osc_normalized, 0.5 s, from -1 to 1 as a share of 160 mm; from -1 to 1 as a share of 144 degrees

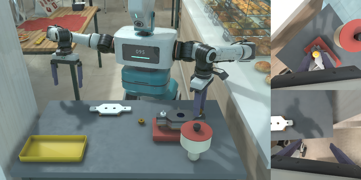R 343 -341 94, 14 1 -99, 8 -100 0, 128. L 437 345 123, 0 0 -100, 96 -29 0, 42. Base. Camera 1384 386 788, -81 -27 -52, -31 95 -3

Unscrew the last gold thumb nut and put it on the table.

[0.000, 0.000, 0.000, 0.000, 0.000, 0.000, -1.00, 0.001, 0.001, -0.005, -0.001, -0.001, -0.412, 0.75, 0.000, 0.000, 0.000]
